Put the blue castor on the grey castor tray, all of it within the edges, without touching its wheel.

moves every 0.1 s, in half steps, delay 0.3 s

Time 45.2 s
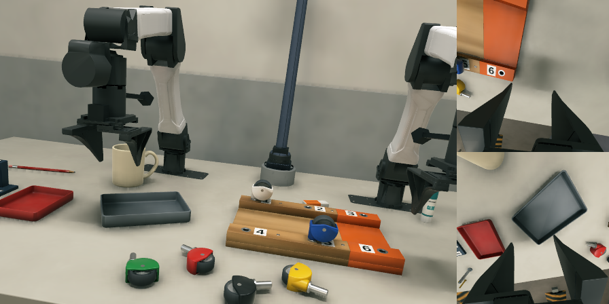C513 R450551424502600501598499478075 L594553393499600501598501480075

hold
R506498498497496499500
R517494493496490495500
R539488485490478491500
R563480473484466487500
R592474462476454483500
R612468452471446481500
R618462445464442480500
R619456441462442478500
R619454441460442479500
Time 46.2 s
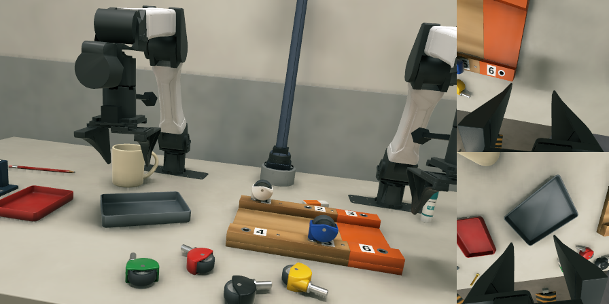C513 R459551422507600500600493493075 L594553393499600501598501480075

R619456441460442479500
R621460442459442477500
R626464442459440477500
R626468442461440477500
R625470441461440477500
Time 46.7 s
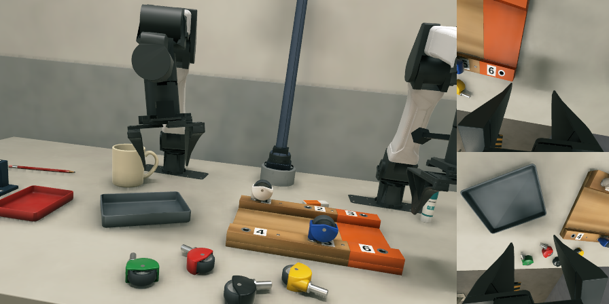C513 R479548415518598489595485526075 L594553393499600501598501480075

R627476440463440478500
R628486442465438477500
R631498445469438480500
R630508449470438479500
R631510451472438479500
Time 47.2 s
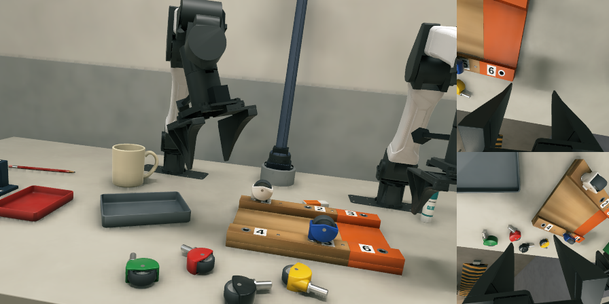C513 R499543408534592479580483557075 L594553393499600501598501480075

R631508451470438479500
R631508451470438479500
R629512452470438479500
R629518456470438479500
R626522460472438479500
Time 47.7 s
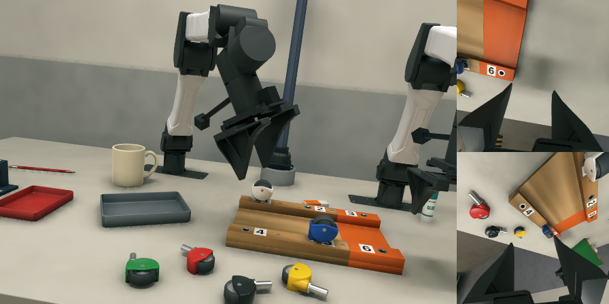C513 R519544401549585480556487582075 L594553393499600501598501480075

R618526462475442480500
R608528464476446482500
R592528471479456485500
R569528479485466489500
R549524487
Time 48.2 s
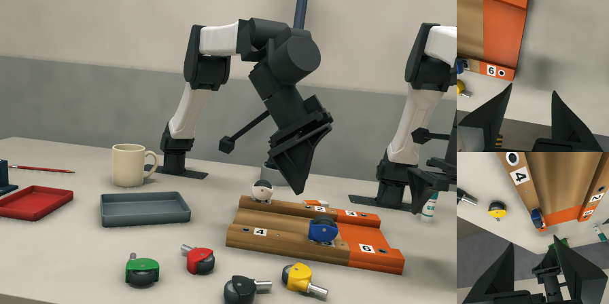C513 R539546394562578486528495596075 L594553393499600501598501480075

hold
hold
hold
R516508496
hold
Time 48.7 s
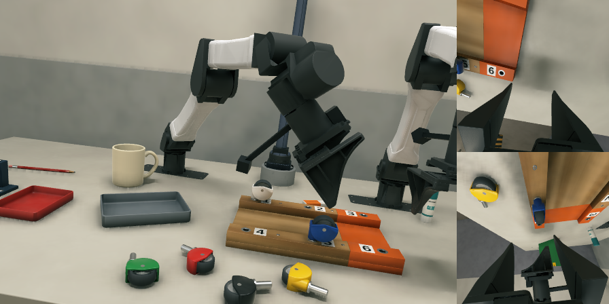C513 R546549392566575489516500599075 L594553393499600501598501480075

hold
R514510499499496496500
R522500502497502493500
R528492506495508487500
R530508516497512486500
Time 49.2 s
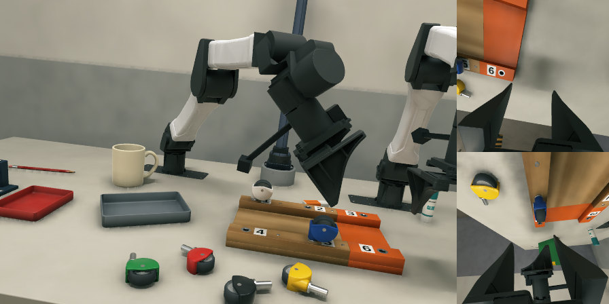C513 R546548392566574489516501599075 L594553393499600501598501480075

R528510523499514486500
R527504515492512486500
R526506505491508488500
R520510501493504492500
R513510501
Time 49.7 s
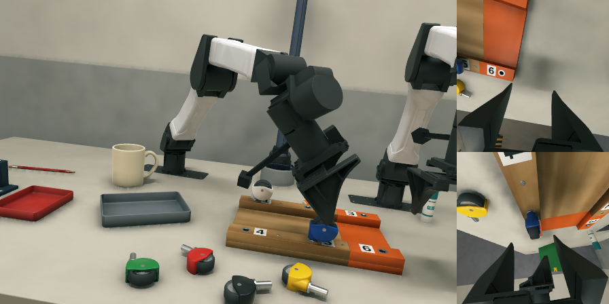C513 R548558397566574490520495598075 L594553393499600501598501480075

hold
R509490501
R509478501494502496500
R510472498
R510470498
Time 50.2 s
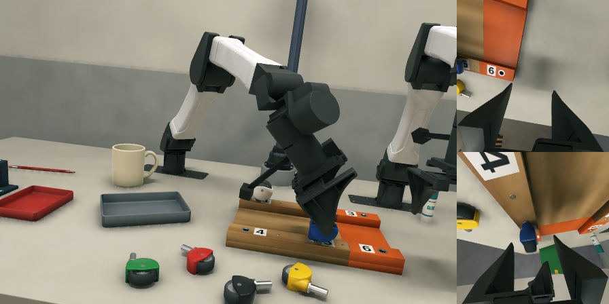C513 R548563398567574490521494598075 L594553393499600501598501480075

hold
R508472499494500496460
R508472499494500496460
R508472499494500496460
R508470499494500496473
R507472502
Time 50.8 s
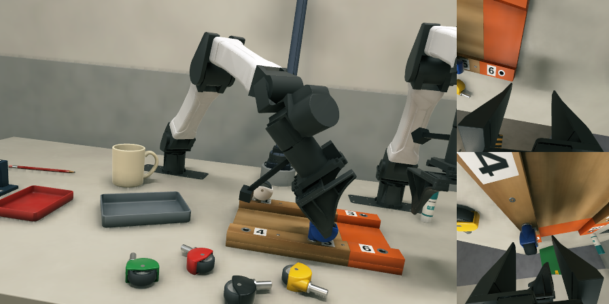C513 R549564397567573489522495597047 L594553393499600501598501480075

hold
hold
R508472505497500497496
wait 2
R499480509502500499500
R491486510508500503500
R485472510510500505500
R481454507
R487444499507500502500
R493450492503500501500
